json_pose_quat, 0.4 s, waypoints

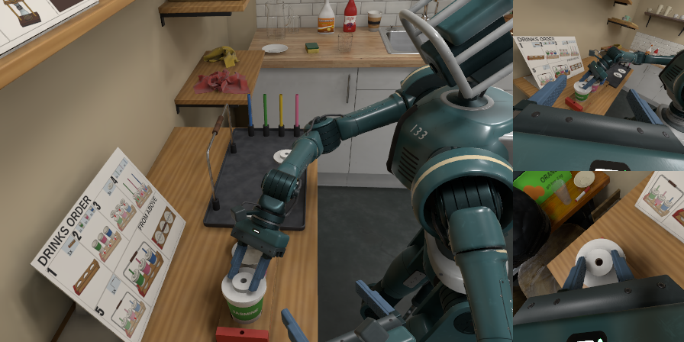R 455 299 148, 29 58 -76, 90 -44 0, 46. L 279 477 329, 55 -82 -16, -83 -56 0, 110. Base. Camera 274 867 827, 20 -80 -57, -98 -20 -5
{"right": {"position": [0.455, 0.299, 0.148], "rotation": [0.183, -0.796, -0.497, -0.293], "gripper": 0.046}, "left": {"position": [0.279, 0.477, 0.329], "rotation": [0.305, 0.673, -0.355, 0.572], "gripper": 0.110}, "base": [0.000, 0.000, 0.000]}

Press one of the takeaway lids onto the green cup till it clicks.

{"right": {"position": [0.460, 0.297, 0.135], "rotation": [0.174, -0.800, -0.497, -0.289], "gripper": 0.035}}
